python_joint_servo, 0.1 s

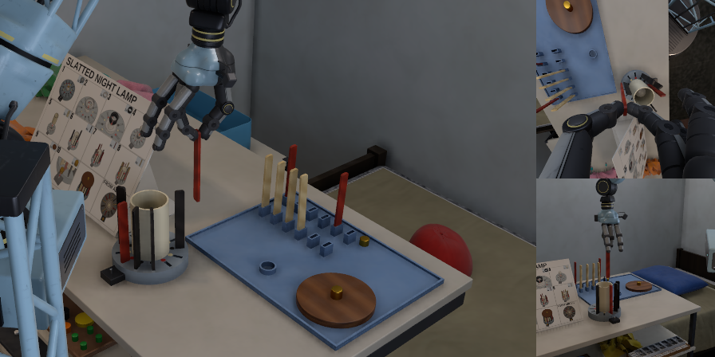R joints 43 37 26 109 -18 43 -130, 623 -224 320, -5 8 -100, -53 84 9, 0, tips 0 -14 175, 30 94 176, 0 10 178, -30 94 176. Torso joints 730. Base. Camera -799 -397 1053, 86 2 -51, 5 -100 5
arm.servo_j([0.748, 0.644, 0.448, 1.898, -0.311, 0.754, -2.271])
arm.gripper.move(0.000)
arm.move_thumb(0.000, -0.014, 0.175)
arm.move_index(0.030, 0.094, 0.176)
arm.move_middle(0.000, 0.010, 0.178)
arm.move_ring(-0.030, 0.094, 0.176)
torso.move(0.730)
base.move(0.000, 0.000, 0.000)

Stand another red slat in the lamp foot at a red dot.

arm.servo_j([0.745, 0.655, 0.462, 1.988, -0.364, 0.680, -2.333])
arm.move_thumb(0.000, 0.000, 0.170)
arm.move_index(0.030, 0.095, 0.175)
arm.move_middle(0.000, -0.011, 0.167)
